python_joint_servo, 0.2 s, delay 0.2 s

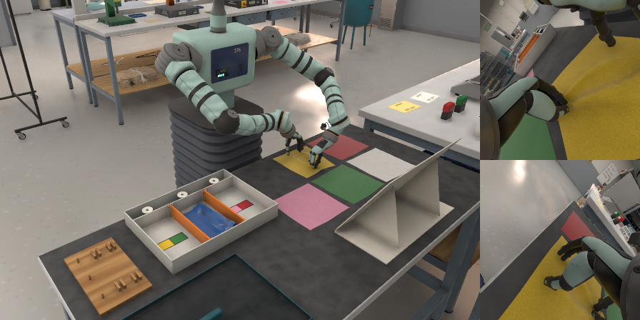R joints 62 5 -88 85 62 -49 26, 281 184 17, 0 -1 -100, 5 100 -1, 49, tips 13 13 104, 18 76 105, 4 72 105. L joints 39 49 -55 87 112 -65 -50, 417 174 11, 0 -1 -100, 5 100 -1, 0, tips 13 -36 102, 18 -47 104, 4 -48 104. Torso joints 316. Base. Camera 1305 -985 856, -66 56 -50, 65 76 0
right.servo_j([1.086, 0.089, -1.543, 1.478, 1.079, -0.853, 0.460])
right.gripper.move(0.049)
right.move_thumb(0.013, 0.013, 0.104)
right.move_index(0.018, 0.076, 0.105)
right.move_middle(0.004, 0.072, 0.105)
left.servo_j([0.674, 0.860, -0.968, 1.525, 1.959, -1.128, -0.869])
left.gripper.move(0.000)
left.move_thumb(0.013, -0.036, 0.102)
left.move_index(0.018, -0.047, 0.104)
left.move_middle(0.004, -0.048, 0.104)
torso.move(0.316)
base.move(0.000, 0.000, 0.000)

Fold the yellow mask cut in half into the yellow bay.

right.servo_j([1.097, 0.090, -1.534, 1.509, 1.081, -0.883, 0.494])
right.gripper.move(0.052)
right.move_thumb(0.013, 0.007, 0.104)
right.move_index(0.018, 0.072, 0.105)
right.move_middle(0.003, 0.072, 0.105)
left.servo_j([0.672, 0.858, -0.969, 1.517, 1.957, -1.128, -0.875])
left.move_thumb(0.015, -0.047, 0.097)
left.move_index(0.017, -0.039, 0.101)
left.move_middle(0.003, -0.045, 0.102)
